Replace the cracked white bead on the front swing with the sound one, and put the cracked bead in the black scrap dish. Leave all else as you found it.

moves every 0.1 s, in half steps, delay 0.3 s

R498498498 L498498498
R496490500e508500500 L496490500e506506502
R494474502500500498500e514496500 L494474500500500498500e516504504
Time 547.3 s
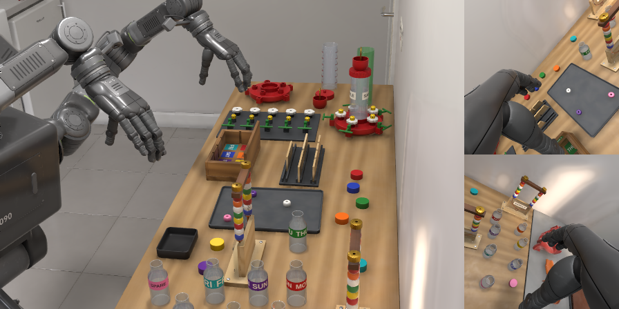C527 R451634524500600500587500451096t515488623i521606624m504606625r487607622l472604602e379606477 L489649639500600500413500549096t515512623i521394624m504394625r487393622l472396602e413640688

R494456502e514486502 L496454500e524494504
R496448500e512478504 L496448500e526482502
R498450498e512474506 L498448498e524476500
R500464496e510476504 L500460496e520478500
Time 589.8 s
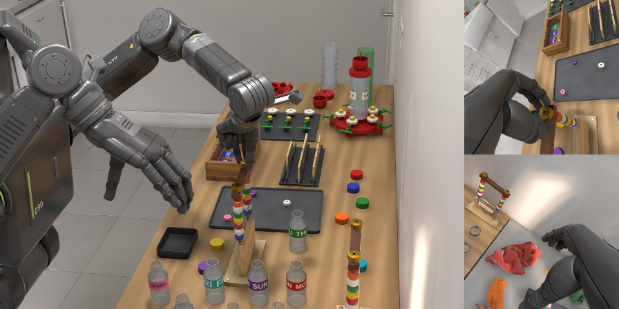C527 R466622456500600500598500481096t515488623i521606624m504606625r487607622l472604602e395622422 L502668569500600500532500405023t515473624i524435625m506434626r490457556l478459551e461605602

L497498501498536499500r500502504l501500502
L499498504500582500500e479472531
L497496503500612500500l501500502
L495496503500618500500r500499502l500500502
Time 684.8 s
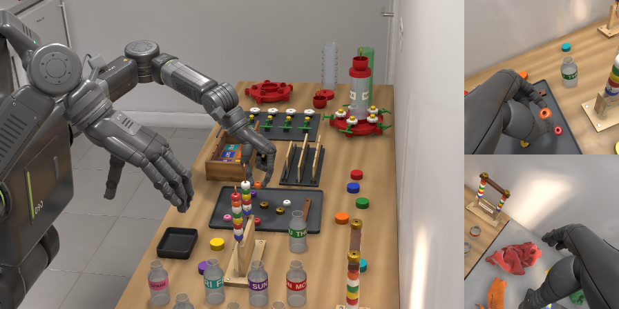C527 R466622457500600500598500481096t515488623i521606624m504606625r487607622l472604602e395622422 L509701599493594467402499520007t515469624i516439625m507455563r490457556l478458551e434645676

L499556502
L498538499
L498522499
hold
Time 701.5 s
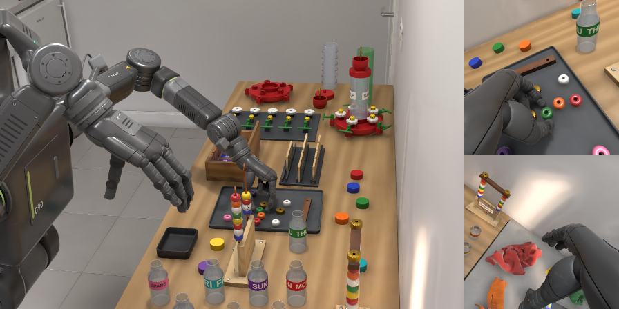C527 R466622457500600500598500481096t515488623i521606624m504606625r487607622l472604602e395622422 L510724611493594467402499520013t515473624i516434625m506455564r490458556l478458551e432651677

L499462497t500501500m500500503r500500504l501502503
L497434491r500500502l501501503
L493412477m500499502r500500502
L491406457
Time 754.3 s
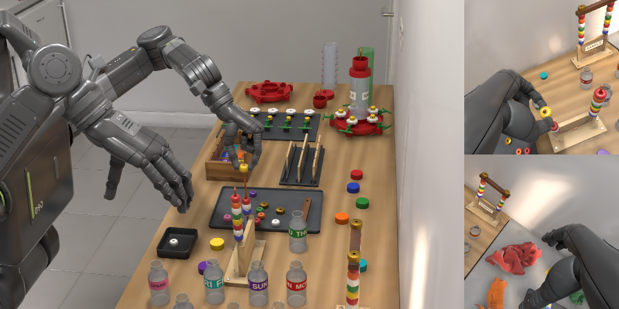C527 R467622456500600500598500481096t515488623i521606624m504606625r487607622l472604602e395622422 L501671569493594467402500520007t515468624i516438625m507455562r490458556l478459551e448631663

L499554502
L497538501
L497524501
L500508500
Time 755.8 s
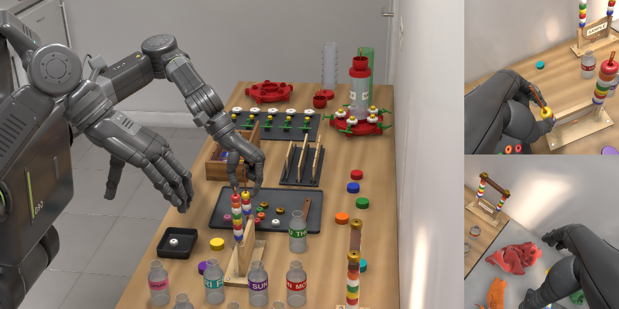C527 R467622457500600500598500481096t515488623i521606624m504606625r487607622l472604602e395622422 L501689570493594467402500520009t516470624i516437625m507455562r490458556l478459551e449637664

Lt500503500i500498500m500501505r500502503l500501504
Li500498500m500501506r500502506l500501503
Lm499500506l501502506
L502494513t500501500m499500506l501501504
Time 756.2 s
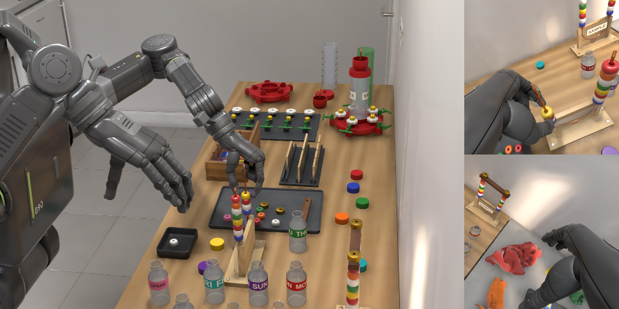C527 R467622457500600500598500481096t515488623i521606624m504606625r487607622l472604602e395622422 L501689570493594467402500520013t515473624i516434625m507455563r490458556l478459551e449637664

L507488538m500500502r500500502l501501504
L512492567m500500502r500500502
L516506592m500500502r500500502
L519528603r500500502l500500501e438528547
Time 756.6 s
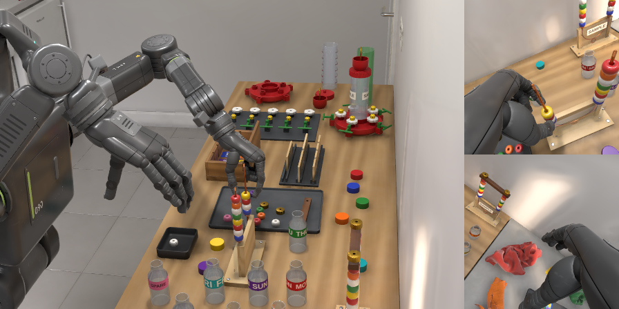C527 R467622457500600500598500481096t515488623i521606624m504606625r487607622l472604602e395622422 L501689570493594467402500520016t515474624i516432625m506456569r490460562l478460556e448637664

L520548599m500500502r500500502
L520560595
L518568592m500500501
L518572588
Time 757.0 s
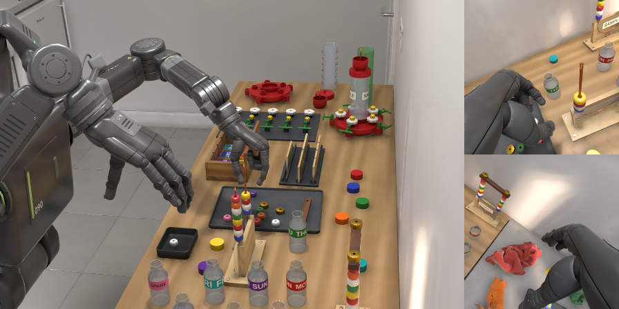C527 R466622457500600500598500481096t515488623i521606624m504606625r487607622l472604602e395622422 L505690587493594466402500520016t515475624i516431625m506456573r490460564l479461559e438642673

L517576577
L512572554
L506562527
L499542508
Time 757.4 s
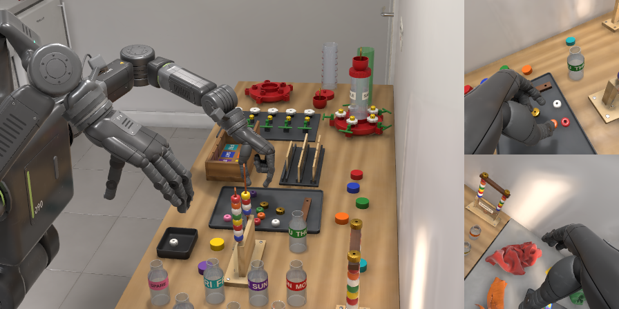C527 R466622457500600500598500481096t515488623i521606624m504606625r487607622l472604602e395622422 L508702604493594466402500520016t515475624i516431625m506456574r490460566l478461560e429648679

L498518499
hold
hold
hold
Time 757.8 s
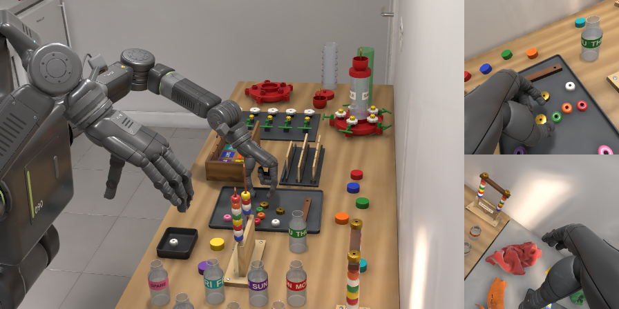C527 R466622457500600500598500480096t515488623i521606624m504606625r487607622l472604602e395622422 L510716614493594466402500520016t515475624i516431625m506456574r490460566l478461560e428651679

hold
hold
L501498498
hold
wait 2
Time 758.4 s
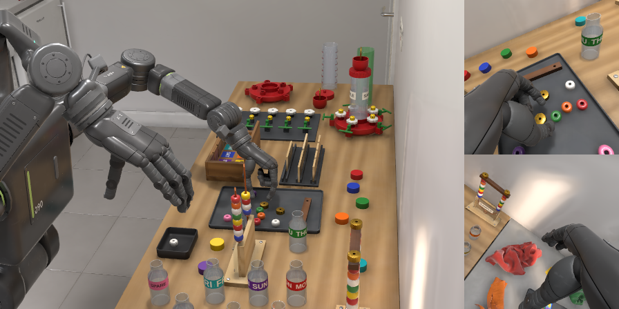C527 R466622457500600500598500481096t515488623i521606624m504606625r487607622l472604602e395622422 L510717614493594467402500520016t515475624i516431625m506456574r490460566l478461560e428651679

L495508490
L494520481
L494526481
L495524488e513498494
L496520494e508498496
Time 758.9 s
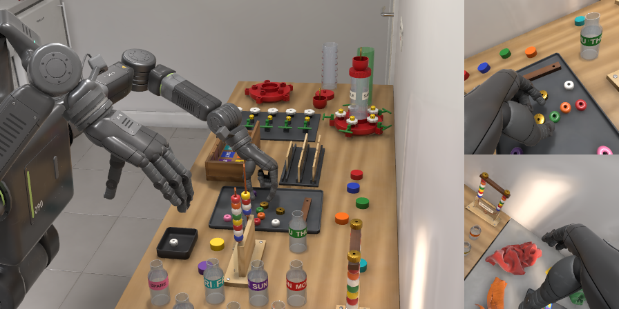C527 R466622457500600500598500481096t515488623i521606624m504606625r487607622l472604602e395622422 L510718612493594467402500520016t515475624i516431625m506456574r490460566l478461560e429651679

L499516497e508498496
L498512499
hold
hold
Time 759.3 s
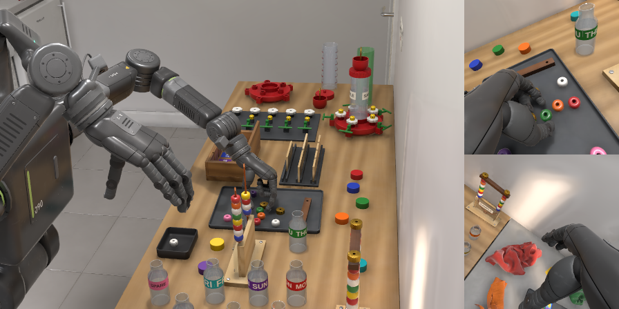C527 R467622457500600500598500481096t515488623i521606624m504606625r487607622l472604602e395622422 L510723610493594467402500520016t515475624i516431625m506456574r490460566l478461560e431651678

hold
Lt500496500i500504500
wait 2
Lt500497500i500504500
Lt500497500i500504500
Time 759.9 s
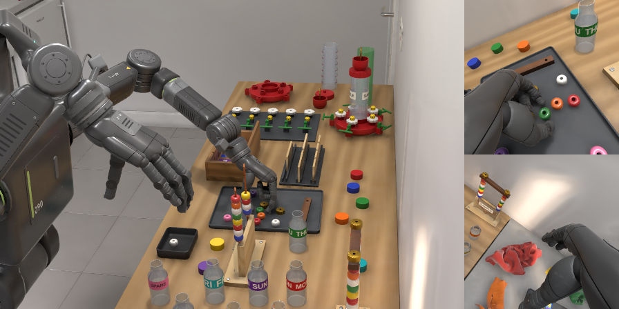C527 R466622457500600500598500480096t515488623i521606624m504606625r487607622l472604602e395622422 L509725610493594467402500520016t515475624i516431625m506456574r490460566l478461560e432651677

Lt500497500i500504500
Lt499500500i500501500
Lt500496499i500505499m500500499r500500499l500500499
Lt501492498i501509497m500500497r500500497l501500497
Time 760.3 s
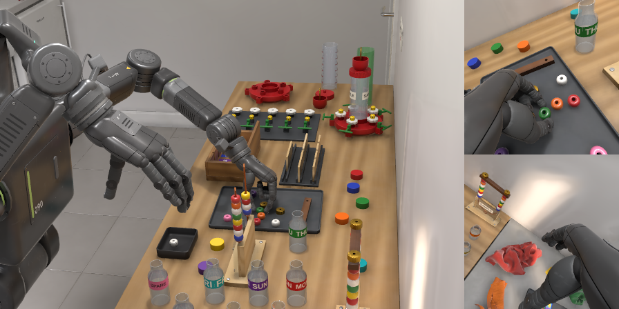C527 R466622457500600500598500481096t515488623i521606624m504606625r487607622l472604602e395622422 L509725610493594467402500520009t515470624i516436625m506456574r490460566l478461560e432651677

Lt501491497i501509497
L500486500t501489497i501510497m500500497r500500497l501499497
L500462500m500500497r500500497l501499497
L497432495m500500497
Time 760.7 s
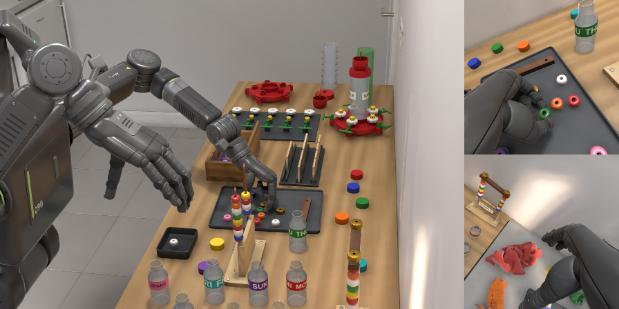C527 R466622457500600500598500481096t515488623i521606624m504606625r487607622l472604602e395622422 L509725610493594467402500520008t515470624i516438626m506456573r490460565l478461559e432651677

L495410484m500500497r500500497l500500498
L492402468i502510497m500500497l500500498
L488404452t501489497i502511497m500500497r500499497l500500498
L486408441500500500500m500500497l500499498
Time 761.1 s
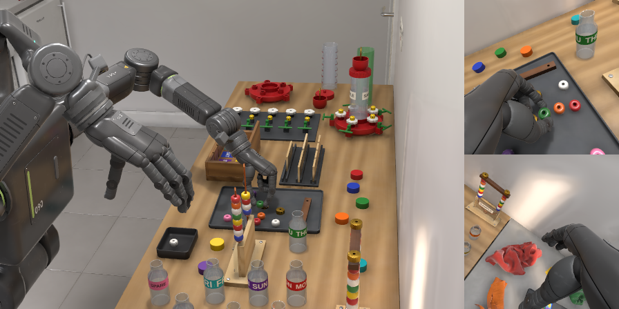C527 R467622457500600500598500481096t515488623i521606624m504606625r487607622l472604602e395622422 L510720610493594467402500520007t515469624i515439625m506456569r490460561l479460555e430650678

L487410437e526470485
Re504504499 L486410434m500499498r499499499l500499499e528462480
L485412436
L484412434
